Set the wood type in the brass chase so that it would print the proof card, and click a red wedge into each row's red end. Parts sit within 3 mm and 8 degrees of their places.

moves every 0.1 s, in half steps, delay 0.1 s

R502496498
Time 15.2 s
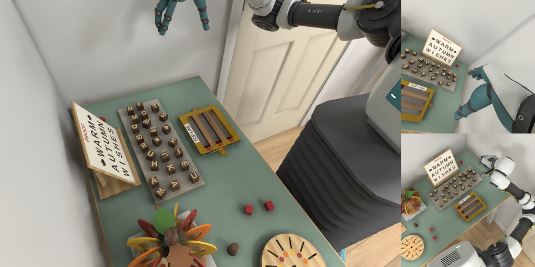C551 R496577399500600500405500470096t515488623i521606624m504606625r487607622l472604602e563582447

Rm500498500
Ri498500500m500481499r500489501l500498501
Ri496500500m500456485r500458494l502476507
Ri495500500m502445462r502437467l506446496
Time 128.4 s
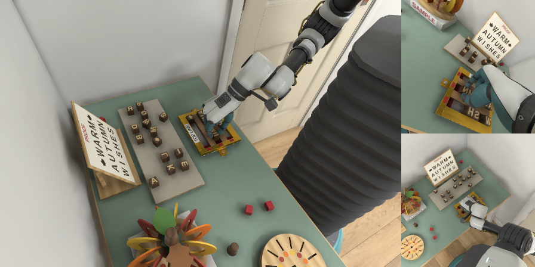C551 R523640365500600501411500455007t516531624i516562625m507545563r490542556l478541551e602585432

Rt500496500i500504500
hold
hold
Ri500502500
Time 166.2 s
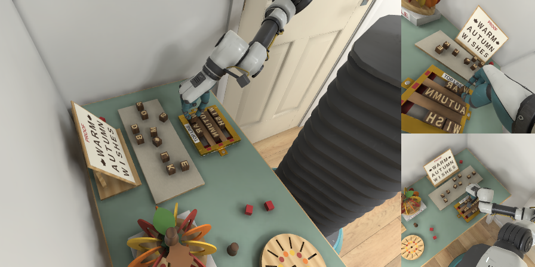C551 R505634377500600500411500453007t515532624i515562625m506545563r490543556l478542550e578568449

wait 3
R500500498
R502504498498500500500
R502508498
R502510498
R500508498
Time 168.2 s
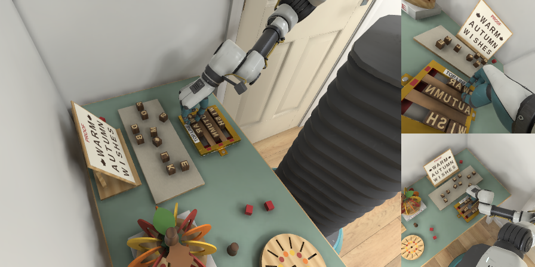C551 R505640378500600499411499454007t515532624i515562625m506545563r490543556l478542550e582572445

Rt500499500i500501500
Rt500497500i500503500
R502498498t500497500i500503500
hold
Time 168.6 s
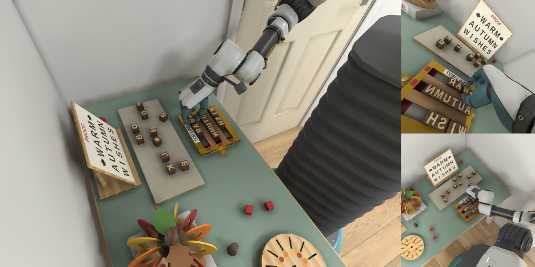C551 R505640378500600499411499454010t515530624i515564625m506545563r490543556l478542550e582573445

hold
R500484498
R497468496
R479460488500504500500t500498500m500499504r500498504l500498503
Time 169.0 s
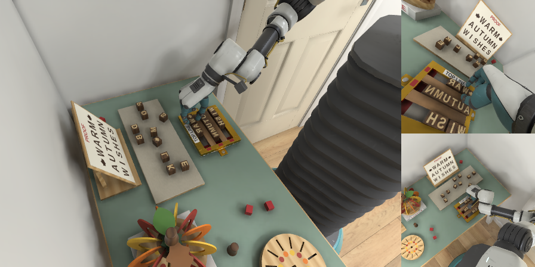C551 R505638378500600499411499454012t515529624i515566625m506545563r490543556l478542550e581572446

R457462478502510498500i500501500m500499506l500499503
R430472467502516498500m500497506r500498507l501498506
R412484461502520500500i500501500m500500506r500500504l501499503
R408494458502522500500m500500505r500500504
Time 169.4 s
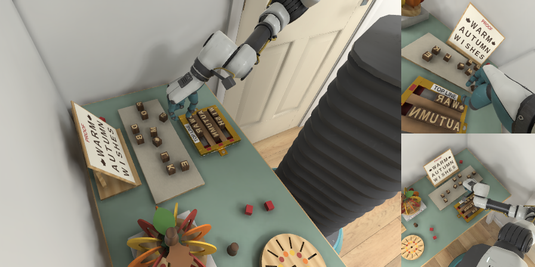C551 R494632373501600499408500462013t515527624i515567625m506543569r490541561l478540555e574572442

R412498459500520500500m500501504r500500502l500500502
R430498467500516502500t500499500r500500502l500500503
R453500479502510502500m500500502r500500502l500500502
R478502490502506502500l500500502
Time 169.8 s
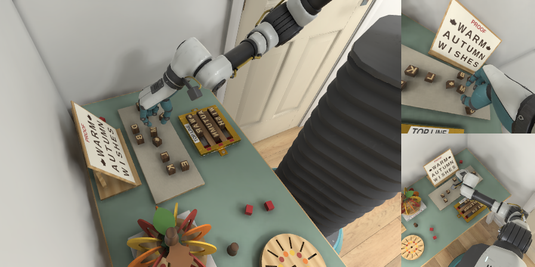C551 R477632366501600500403501474014t515527624i515568625m506543573r490541564l478539558e567580422

R495502497r500499501
Rr500499501
hold
R502498500
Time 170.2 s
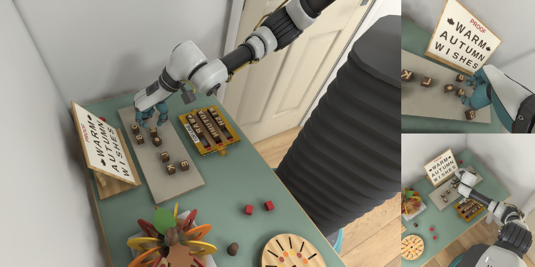C551 R475633365501600500403501476014t515526624i515567625m506543574r490540566l478539559e565581417

hold
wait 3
R502496502
hold
hold
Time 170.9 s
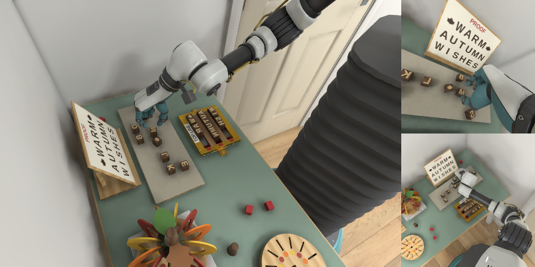C551 R475633366500600500403501476014t515526624i515567625m506543574r490540566l478539559e566581417

hold
R502506500
R502516500498500502500
R502522500
R502522500
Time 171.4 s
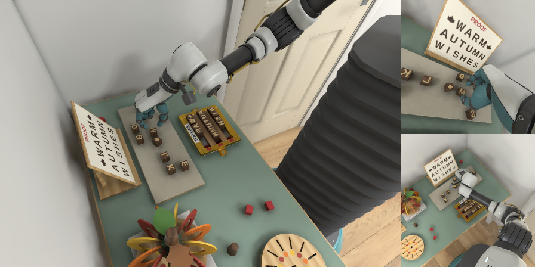C551 R475635366500600500403500475014t515526624i515567625m506543574r490540566l478539559e566582417

R502514498
R502508500
R502502500
hold
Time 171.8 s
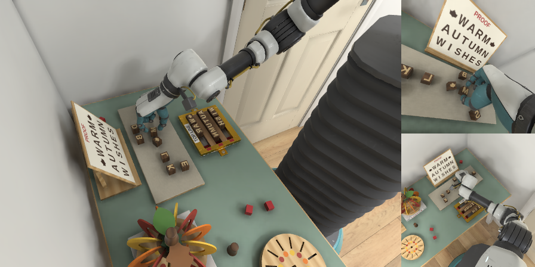C551 R475639366500600500403499476014t515526624i515567625m506543574r490540566l478539559e567583416

hold
hold
R502498500t500503501i500496501
hold
Rt500504500i500495500
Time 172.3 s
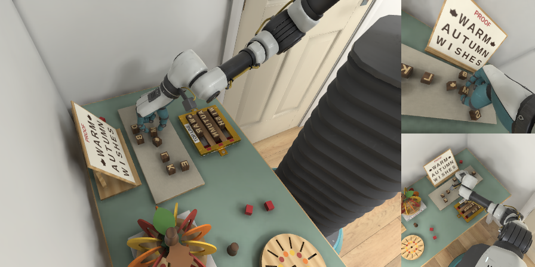C551 R476639366499600500403499476012t515527624i515566626m506543574r490540566l478539559e567583416

Rt500505500i500493500
Rt500505500i500493500
R502498498t500501500i500497499
Rt500506498i501493497m500500499r500500499l501500499
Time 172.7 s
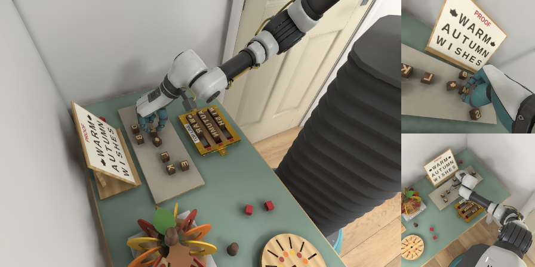C551 R475639366499600500403499476007t515530625i515562627m506543574r490540566l478539559e567583416

R502492500t501511496i502489495m500500497r500500497l501500497
R502480500t502513496i502488496
R502466500t502514496m500500497r500500497
R502456498m500500497r500500497l501500498
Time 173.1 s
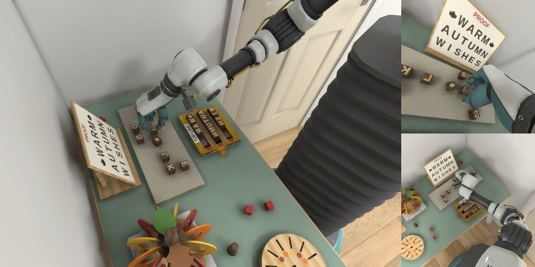C551 R476637366500600500403499476007t515531624i516560625m506543572r490540563l479540557e567583416

R516460497500498500500i502488496m500500497l501501498
R540468496500492500500t501512497m500500497r500500497l500500498
R572482493500486498500m500500497r500500497l500500498
R600490490500482498500
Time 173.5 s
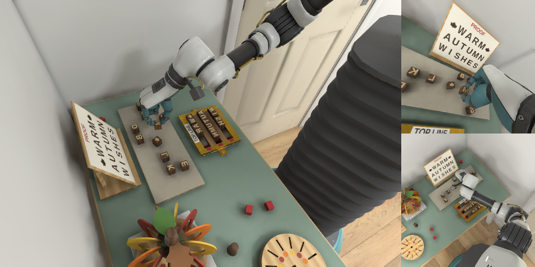C551 R481630365499600500404499472006t515531624i516561625m506544568r490540560l479540554e567581422

R616498488500480500500m500500497r500501497l500501498
R620502488500478500500
R604508489500480500500m500500497l500501498
R578516490500486500500
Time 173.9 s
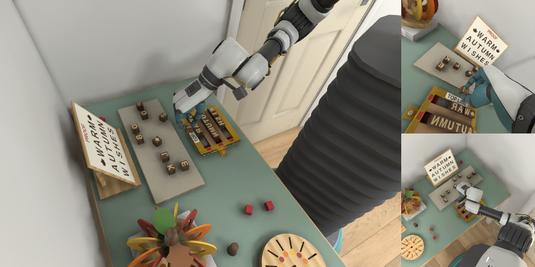C551 R504630363499600499409499458007t515531624i516561625m507544565r490541557l479541552e581582431

R545518493500492500500m500501498r499501499l500501499
R520512496
R504506497500498498500
Rr500502499
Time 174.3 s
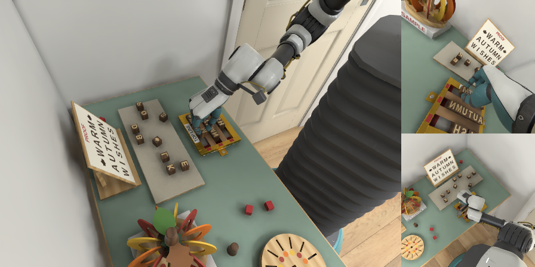C551 R513633363499600499411499454007t515531624i516561625m507545563r490541556l478542551e591584432

hold
hold
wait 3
R499498496
hold
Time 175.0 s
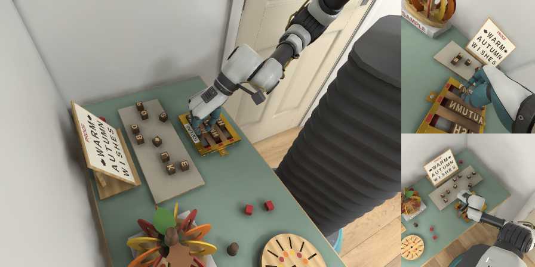C551 R513634363500600499412499453007t515531624i516561625m507545563r490543556l478542551e591584432

hold
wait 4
R500498500500502500500
R500498502502504498500
R500500502
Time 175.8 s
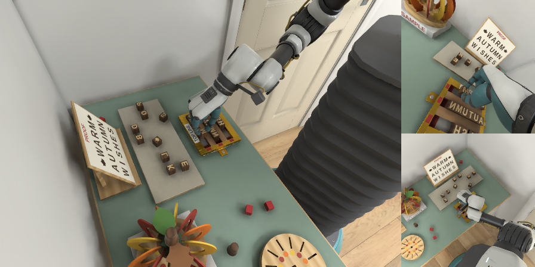C551 R512634363500600499411500454007t515531624i516561625m507545563r490543556l478542551e590584431

hold
R502504498
R502508498
R502510498
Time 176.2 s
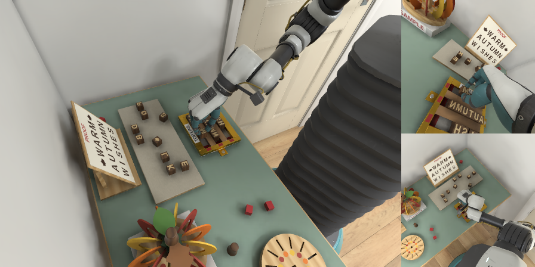C551 R513635363501600500411501455007t515531624i516561625m507545563r490543556l478542551e590584431

R500510498
R500510498
R502510498
R502508500
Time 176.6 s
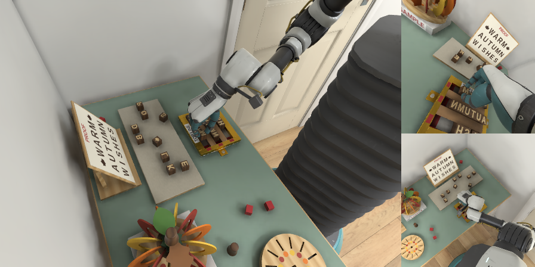C551 R512637363501600500411501455007t515531624i516561625m507545563r490543556l478542551e591585430

R500504500
R496502503
R495502505
R496504509
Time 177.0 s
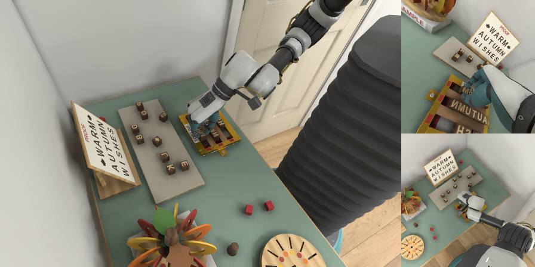C551 R512639364501600500411501455007t515531624i516561625m507545563r490543556l478542551e591585430

R497502507
R498502502
hold
hold
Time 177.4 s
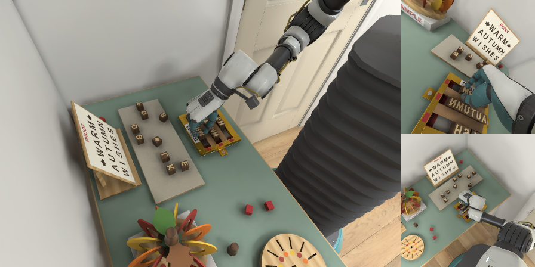C551 R511640365501600500411501455007t515531624i516561625m507545563r490543556l478542551e591584432

hold
R502498498t501508498i501493498
R502500498t500501500i500499500
Rt500498500i500502500
Rt500496500i500504500
Rt500496500i500505500
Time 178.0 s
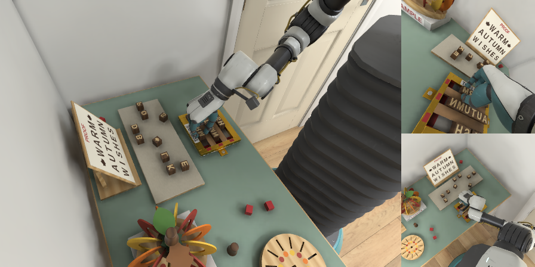C551 R511640365501600500411501455009t515529625i516562626m507545563r490543556l478542551e591584431

R500498498
hold
R500490498
R500476498i499501500
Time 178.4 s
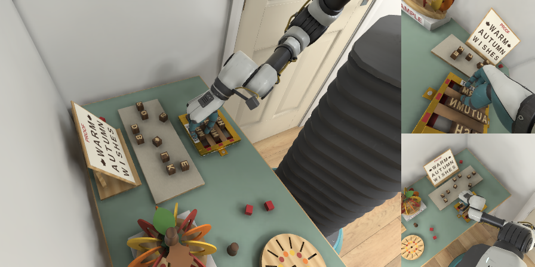C551 R511640365501600500411501455015t515526625i516566625m507545563r490543556l478542551e591584431

R489464496500496500500m500499504r500499502l500499501
R467460490500490502500i500501500m500499506r500498506l500499503
R439466482500480502500m500499505r500499504l500499504
R413480475500472500500t500501500r500497504l501497504
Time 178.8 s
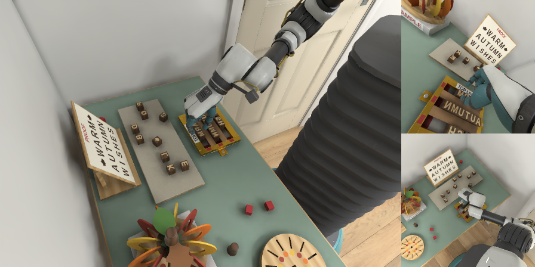C551 R508634364500600500412500452015t515525625i515567626m507544566r490542558l478541552e586582434

R400492472500468500500m500500502r500498504l501499505
R398496470500466500500m500500502l501499504
R413496475500470502500m500500502
R435496481500478502500m500500502r500500502l500500502
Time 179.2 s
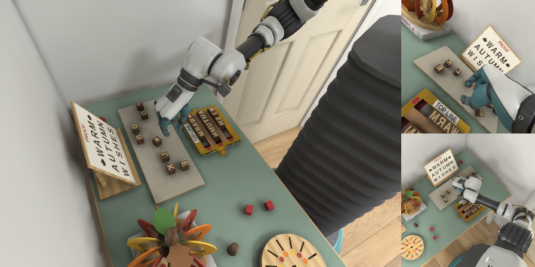C551 R489632359501600500425500434014t515526625i515568626m507543569r490539563l479539558e568579427

R465500489500488502500m500500502
R487502495m500500502r500501501
R500502500m499500502r500501501
R502500500500500500500m499500502
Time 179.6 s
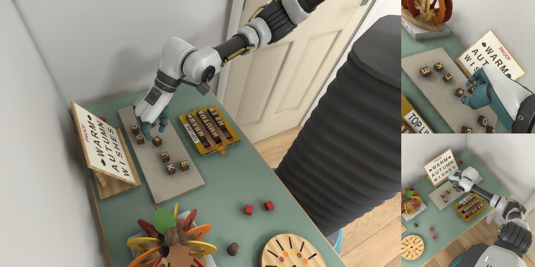C551 R479633356500600500433500426014t515526625i515568626m507543572r490539565l478539560e561578420

hold
hold
Rm500501501
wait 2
R504496501
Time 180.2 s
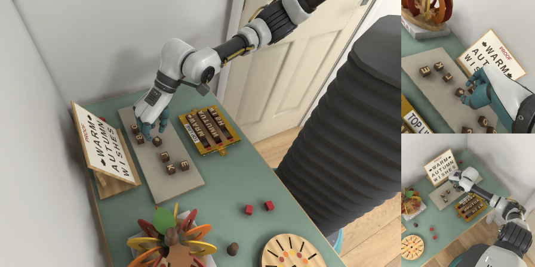C551 R479633357500600500433500426015t515526625i515568626m506543574r490540566l478539560e561578419

hold
hold
hold
R502506500
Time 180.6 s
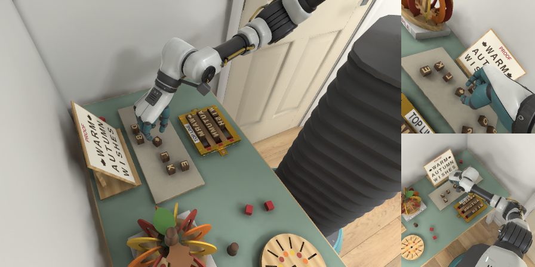C551 R479633357500600500433500426015t515526625i515568626m506544574r490540566l478539560e561578420

R502518500
R502522498
R502520498
R502514500
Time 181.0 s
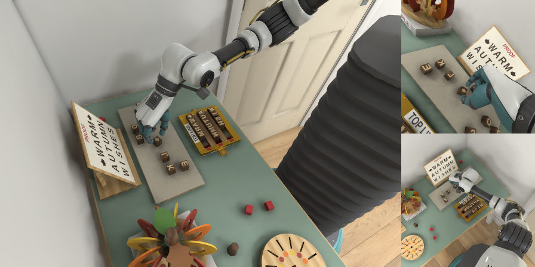C551 R479637357500600500433500426015t515526625i515568626m506544574r490540566l478539560e562579418

R502510500
hold
hold
hold
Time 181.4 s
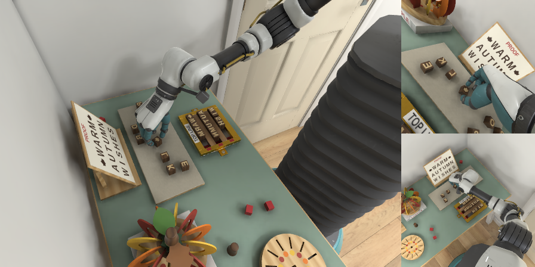C551 R479639357500600500433500426015t515526625i515568626m506544574r490540566l478539560e562580417

R502498500t500506500i500494500
hold
Rt500506500i500494500
Rt500505500i500494500
Rt500504498i500495498
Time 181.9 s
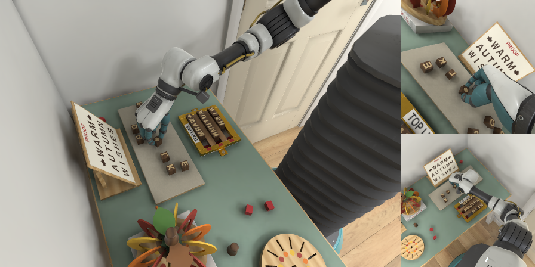C551 R479639357500600500433500426008t515531625i515563626m506544574r490540566l478539560e562580417

Rt501509497i501490497m500500497r500500498l501500498
Rt501513495i502487495r500500497
R502492500i502488496m500500497l501500497
R502480500m500500497r500500497l501500497
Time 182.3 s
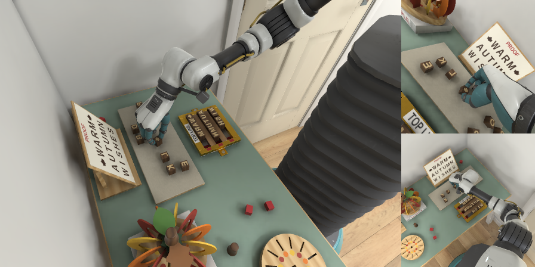C551 R479639357500600500433500426006t515532624i515561625m506544572r490540564l479539558e562580417

R502466498m500500497r500500497
R502456498m500500497r500500497l500500498
R516458499500504500500t502512497m500500497r500500497l500500498
R539468502500510500500
